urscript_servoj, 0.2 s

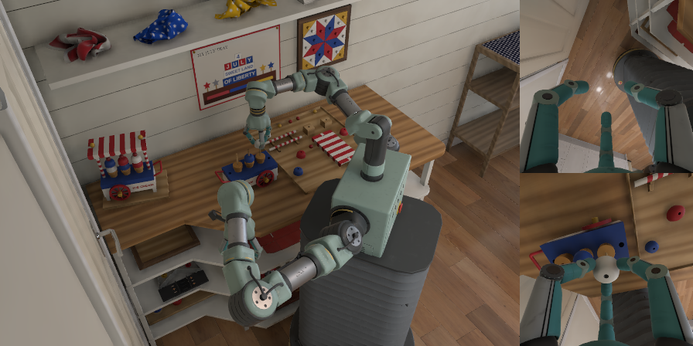R joints 108 40 -99 92 -113 113 5, 526 -233 194, 0 -1 -100, -99 -16 0, 35, tips 0 -26 146, 22 12 146, -21 13 145. L joints 134 71 -99 128 -108 135 -54, 304 337 278, 0 0 -100, 42 -91 0, 60, tips 0 38 147, 33 -18 146, -33 -19 147. Torso joints 320. Base. Camera -163 1065 1395, 35 -64 -68, -90 -44 -4
servoj([1.8902, 0.7014, -1.7306, 1.6082, -1.9783, 1.9696, 0.0891]) # right
rq_move(193) # right
set_thumb([0.000, -0.026, 0.146]) # right
set_index([0.022, 0.012, 0.146]) # right
set_middle([-0.021, 0.013, 0.145]) # right
servoj([2.3414, 1.2430, -1.7317, 2.2407, -1.8915, 2.3505, -0.9492]) # left
rq_move(148) # left
set_thumb([0.000, 0.038, 0.147]) # left
set_index([0.033, -0.018, 0.146]) # left
set_middle([-0.033, -0.019, 0.147]) # left
set_torso([0.320])
set_base([0.000, 0.000, 0.0000])

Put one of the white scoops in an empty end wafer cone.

servoj([1.8347, 0.7136, -1.7249, 1.6395, -1.9996, 1.9167, 0.1362]) # right
rq_move(219) # right
set_thumb([0.000, -0.015, 0.141]) # right
set_index([0.008, 0.005, 0.139]) # right
set_middle([-0.007, 0.005, 0.139]) # right
set_thumb([0.000, 0.038, 0.146]) # left
set_index([0.033, -0.019, 0.146]) # left
set_middle([-0.033, -0.019, 0.146]) # left
